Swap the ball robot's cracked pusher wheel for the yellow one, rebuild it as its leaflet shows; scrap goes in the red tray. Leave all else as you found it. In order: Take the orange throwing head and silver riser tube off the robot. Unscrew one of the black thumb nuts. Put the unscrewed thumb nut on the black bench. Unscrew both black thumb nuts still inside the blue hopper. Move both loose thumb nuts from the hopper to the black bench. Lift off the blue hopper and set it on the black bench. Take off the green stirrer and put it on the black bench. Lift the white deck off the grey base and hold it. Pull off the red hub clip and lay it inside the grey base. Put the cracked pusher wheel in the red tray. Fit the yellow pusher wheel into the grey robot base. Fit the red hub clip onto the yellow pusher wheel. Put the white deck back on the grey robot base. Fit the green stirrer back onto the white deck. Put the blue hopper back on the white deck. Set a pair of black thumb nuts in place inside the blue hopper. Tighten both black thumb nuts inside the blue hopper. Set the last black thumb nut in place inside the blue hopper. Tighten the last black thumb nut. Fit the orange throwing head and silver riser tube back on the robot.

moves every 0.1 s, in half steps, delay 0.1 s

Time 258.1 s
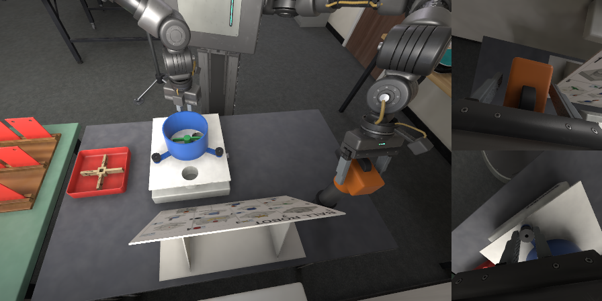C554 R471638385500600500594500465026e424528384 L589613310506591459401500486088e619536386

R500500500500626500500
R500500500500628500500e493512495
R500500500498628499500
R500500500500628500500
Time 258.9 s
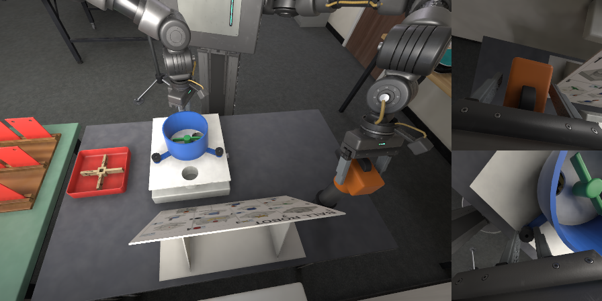C554 R471638385500600500457500410026e421533383 L588613310506591459401500486088e619536386

R500500500498628499500
R500500500498628499500e492510497
R500500500500628500500
R500500500500628500500
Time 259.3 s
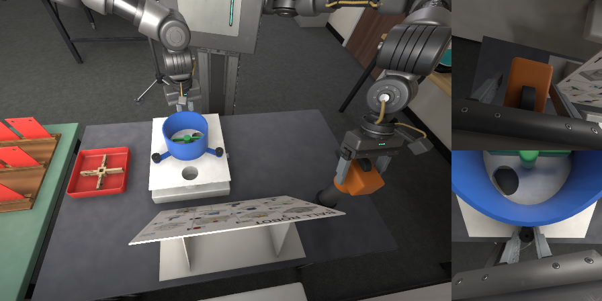C554 R471638385500600500404500472026e419536382 L589613310506591459401500486088e619536386

R500500500500626500500
R500500500500626500500e499512497
R500500500500628500500
R500500500500628500500
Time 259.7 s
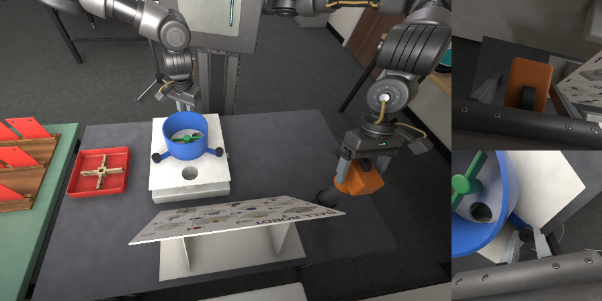C554 R471638385500600500414500551026e418539381 L589613310506591459401500486088e619536386

R500500500500626500500e492510497
R500500500500626500500
R500500500500628500500
R500500500500628500500
